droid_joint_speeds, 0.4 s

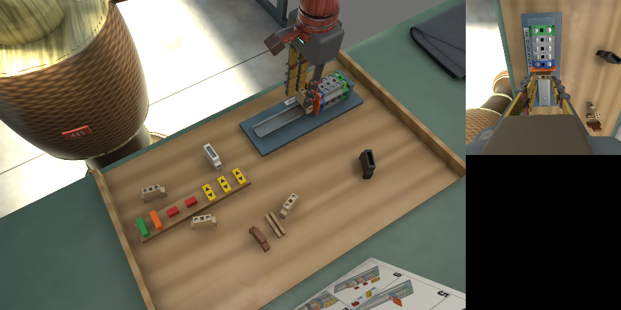R joints -58 24 34 86 0 37 -43, 341 499 99, 0 0 -100, 98 19 0, 33. Torso joints 261. Camera 738 235 644, -48 12 -87, 33 94 -5

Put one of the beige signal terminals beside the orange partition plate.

[-0.01, 0.03, 0.01, -0.02, 0.00, -0.03, 0.01, 0.83, 0.000]
